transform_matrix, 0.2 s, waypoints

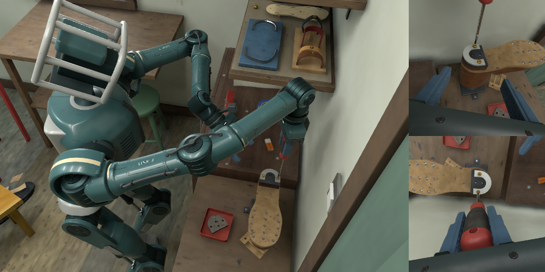R 592 -63 372, -2 -4 -100, -11 99 -3, 32. L 481 -3 281, 69 -45 -57, -54 -84 0, 76. Base. Camera 367 -731 1186, -1 65 -76, 100 2 0
right matrix: -0.994 -0.106 -0.021 0.592 -0.105 0.994 -0.036 -0.063 0.025 -0.033 -0.999 0.372; gripper: 0.032
left matrix: 0.482 -0.544 0.687 0.481 -0.313 -0.839 -0.445 -0.003 0.819 0.000 -0.574 0.281; gripper: 0.076
base: 0.000 0.000 0.000

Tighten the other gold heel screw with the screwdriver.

right matrix: -0.947 0.320 -0.029 0.592 0.320 0.947 -0.005 -0.062 0.026 -0.014 -1.000 0.362; gripper: 0.000
left matrix: 0.479 -0.554 0.681 0.481 -0.321 -0.832 -0.452 -0.003 0.817 -0.002 -0.576 0.281
base: 0.000 0.000 0.001
